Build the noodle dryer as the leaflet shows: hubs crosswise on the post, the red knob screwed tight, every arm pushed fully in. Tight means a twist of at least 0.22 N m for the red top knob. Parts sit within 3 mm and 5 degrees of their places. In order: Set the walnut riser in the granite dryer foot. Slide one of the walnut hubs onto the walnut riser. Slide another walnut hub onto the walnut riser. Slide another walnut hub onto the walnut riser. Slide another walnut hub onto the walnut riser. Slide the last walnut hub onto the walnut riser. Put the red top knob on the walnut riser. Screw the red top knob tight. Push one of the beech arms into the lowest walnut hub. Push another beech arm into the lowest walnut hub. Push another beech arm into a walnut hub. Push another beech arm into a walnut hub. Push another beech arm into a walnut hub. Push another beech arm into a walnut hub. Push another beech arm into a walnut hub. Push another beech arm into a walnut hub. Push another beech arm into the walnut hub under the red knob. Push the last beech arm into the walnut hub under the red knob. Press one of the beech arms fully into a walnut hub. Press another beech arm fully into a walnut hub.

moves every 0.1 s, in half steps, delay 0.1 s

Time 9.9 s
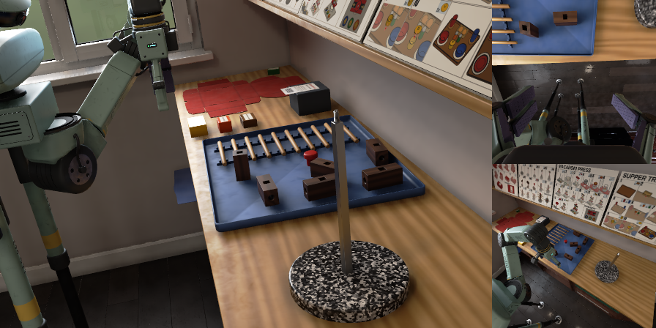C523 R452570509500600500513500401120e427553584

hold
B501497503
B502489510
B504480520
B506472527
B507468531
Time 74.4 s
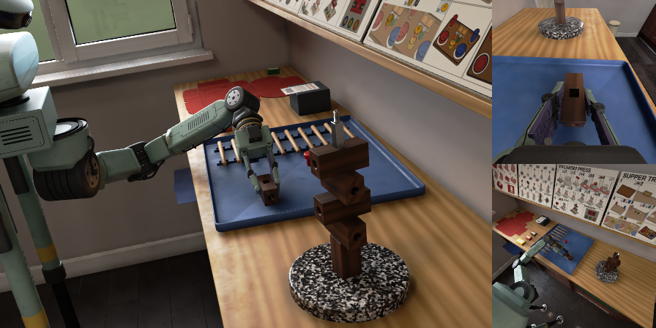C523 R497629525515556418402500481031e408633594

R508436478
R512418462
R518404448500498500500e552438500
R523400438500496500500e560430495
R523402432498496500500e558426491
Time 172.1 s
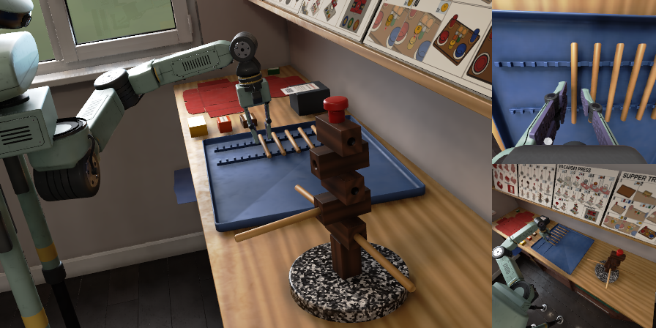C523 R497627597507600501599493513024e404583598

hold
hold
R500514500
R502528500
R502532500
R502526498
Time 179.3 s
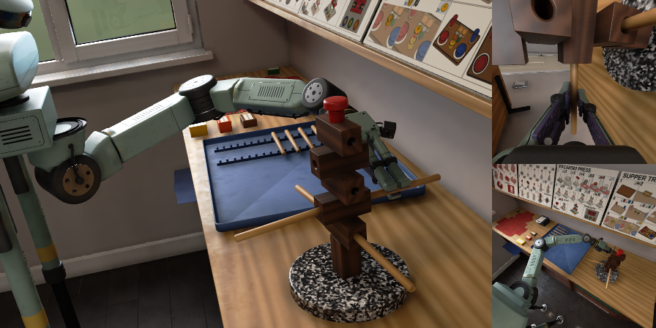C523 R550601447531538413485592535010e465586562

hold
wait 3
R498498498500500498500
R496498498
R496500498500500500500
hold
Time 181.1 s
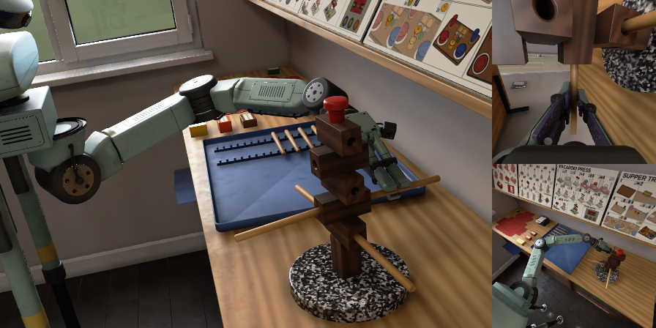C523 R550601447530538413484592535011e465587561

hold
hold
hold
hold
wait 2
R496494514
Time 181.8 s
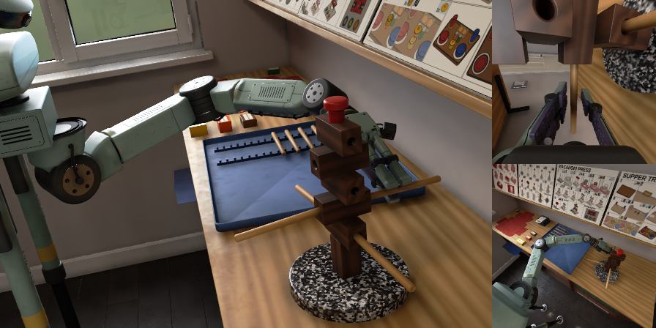C523 R550601447530538412484592534024e465587562

R492488530
R492486544502498502500
R492490554504498502500
R489492580508494506500
R485494604514490510500
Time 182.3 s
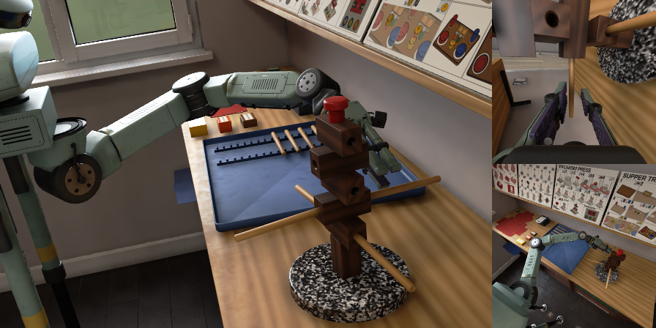C523 R547599461531541415481591537024e458584570

R479496620518486512500
R475500626522482516500
R471506628524480520500
R471506630524478522500e430458533
R469508628522476522500e440486533
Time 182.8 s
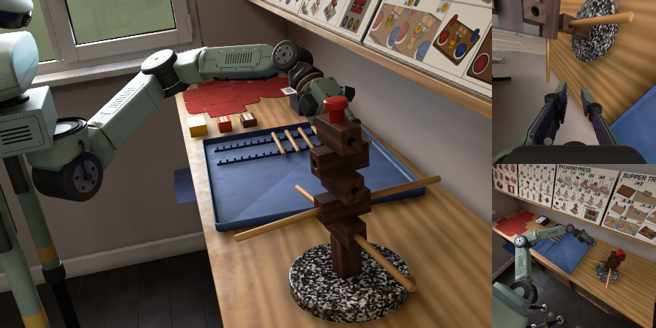C523 R540599495537562430460578548024e438570581

R471512628520474524500e448500532
R469514630520472526500e452504528
R467514630518470526500e454502524
R465514630518468526500e458506522
R465516626516468526500e462498516
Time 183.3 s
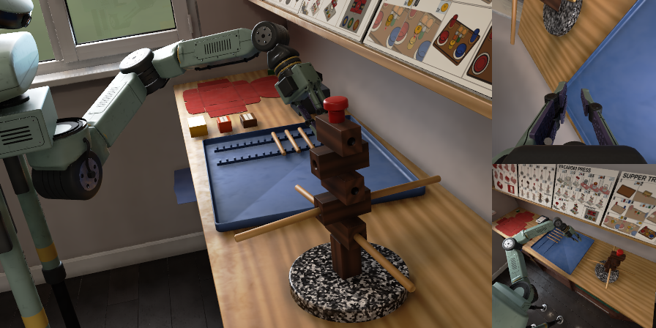C523 R531602530537580452432558544024e424571588

R463520628514466528500e466504516
R461522626514464528500e472502512
R461526628512462528500
R461526624510464528500e478498506
R461530622510464528500e486510508
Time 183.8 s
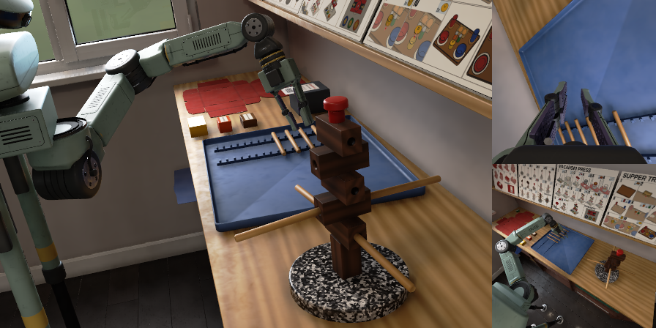C523 R520608564527592472409534522024e415571592

R459536624508462528500e488506506
R459542622506462528500e490502504
R461546612506466526500
R467554594504472522500
R475556568504480514500
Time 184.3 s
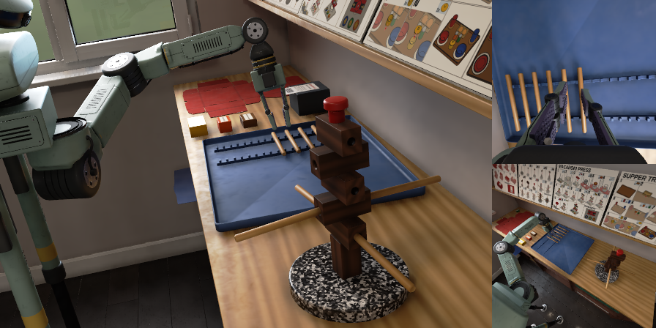C523 R509619594512598482401511492024e413574593

R488544540502488508500
R496530518
R500516504
R500506502502500500500
hold
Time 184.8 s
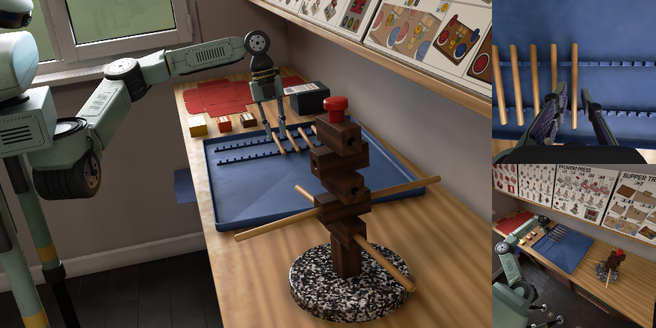C523 R507627600509598483401507487024e413576594

R500500500
hold
hold
R500514498
R502526496
R502530494
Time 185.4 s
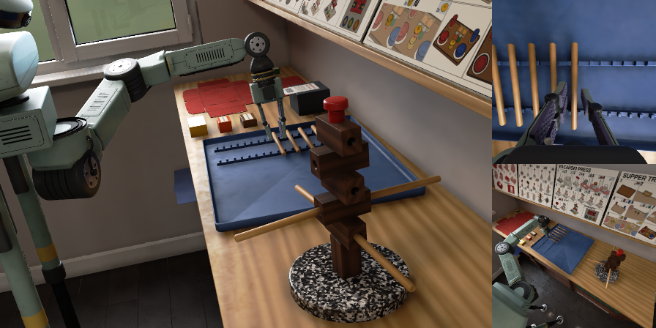C523 R507630599509598484401507487024e412578595

R502524494
hold
R500504500
hold
R500500500500500500476
hold
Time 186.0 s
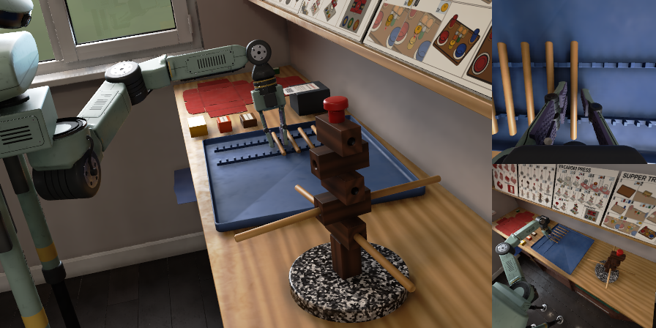C523 R507633598509598484401507487024e412579595

hold
hold
hold
hold
hold
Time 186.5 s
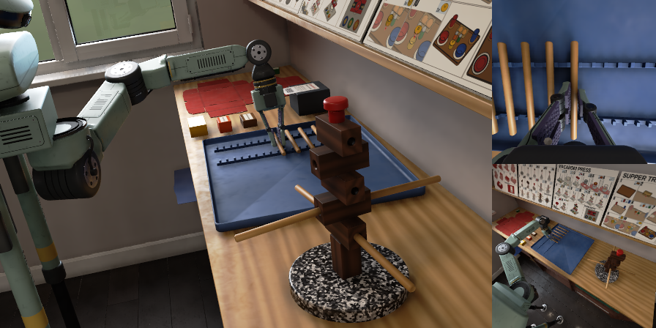C523 R507633598509598484401507487011e412579595

hold
hold
hold
R500488500
R500472496
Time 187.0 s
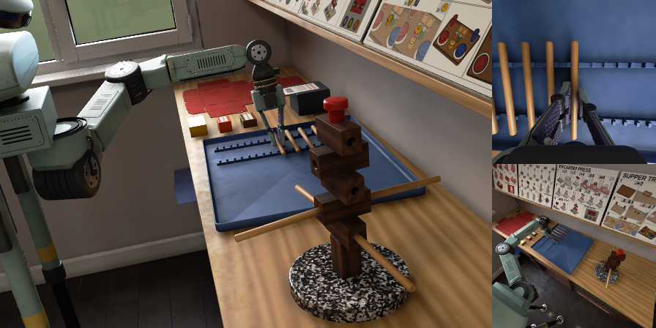C523 R507632599509598484401507487010e412578595

R502458480500500502500
R502450460500498504500
R505442430500496508500
R505436404498494512500
R505436388498494514500e536476478
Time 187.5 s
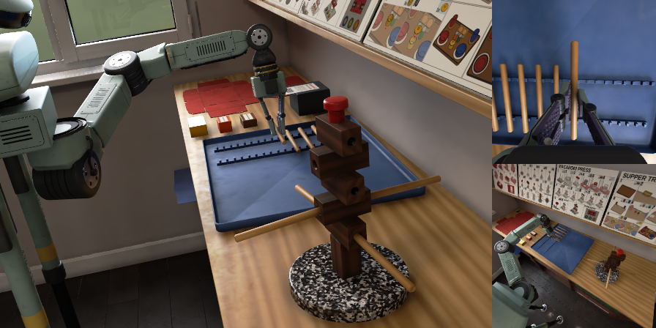C523 R508618584505599484401502484010e416569591

R505440380496494514500e542486478
R507446378496494514500e546476470
R507450376496494516500
R505454372496494516500e556478462
R505458374496494514500e562496465
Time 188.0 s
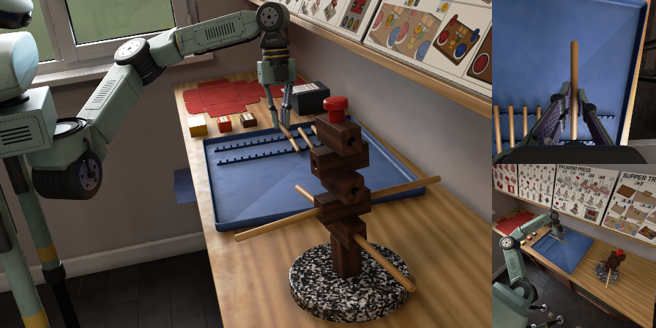C523 R510603551493598481403489478010e429563582

R507462372496494514500e564494459
R507466372496494516500
R507468372496494516500
R509470370494492514500
R509474370494492512500
